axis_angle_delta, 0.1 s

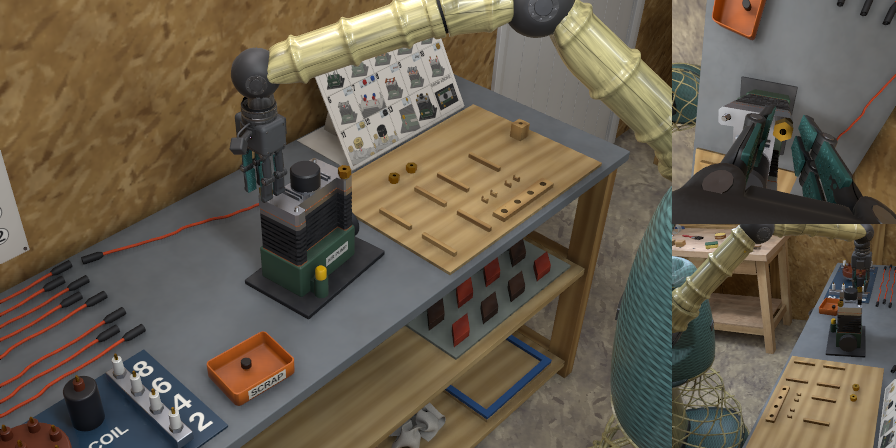R 858 104 241, 0 0 -100, 96 -29 0, 34. Camera 92 1217 1197, 38 -69 -62, -88 -48 -1

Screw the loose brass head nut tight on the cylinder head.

position: -0.1 -0.1 0.0; rotation: 0.00 0.00 1.00 29.0
